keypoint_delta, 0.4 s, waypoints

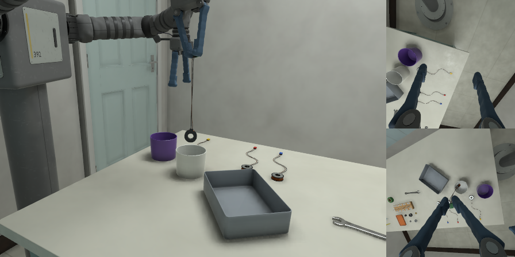R 1 15 738, 9 97 -24, -80 22 56, 8. L -46 134 1065, 0 100 0, 35 0 94, 124. Camera 365, 1 29 96, 100 -3 0

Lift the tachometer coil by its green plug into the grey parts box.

R547515416511496500519497495 L500500500500500500500500500
